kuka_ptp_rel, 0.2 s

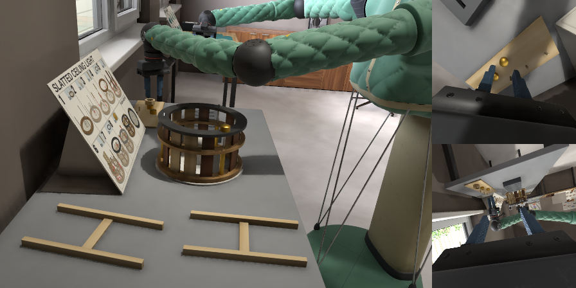R joints 53 81 -63 94 -30 66 91, 702 -525 972, 15 89 -42, -99 17 1, 66. L joints 74 7 -81 68 73 -91 3, 888 -140 847, -1 1 -100, 83 56 0, 36. Torso joints 660. Camera 792 1214 1259, -10 -91 -41, -99 8 8

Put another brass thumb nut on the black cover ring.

R: PTP_REL {A1 0.00, A2 0.03, A3 0.00, A4 0.05, A5 0.00, A6 -0.03, A7 0.00}
L: PTP_REL {A1 -0.84, A2 -0.34, A3 -0.20, A4 -0.69, A5 -0.74, A6 0.77, A7 0.19}
